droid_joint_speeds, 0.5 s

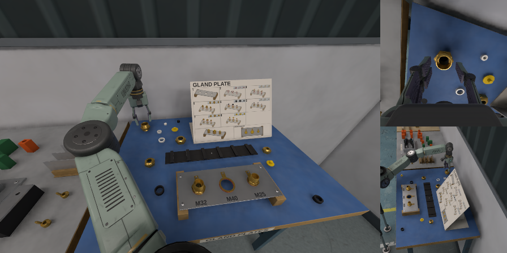R joints -41 106 84 50 82 105 153, 858 167 949, 0 0 -100, 28 -96 0, 54. Torso joints 577. Base. Camera 243 -11 1323, 81 -11 -58, -13 -99 0

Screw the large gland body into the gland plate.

[-0.04, -0.06, 0.02, 0.09, 0.02, -0.06, -0.05, 0.55, 0.000, 0.000, 0.000, 0.000]
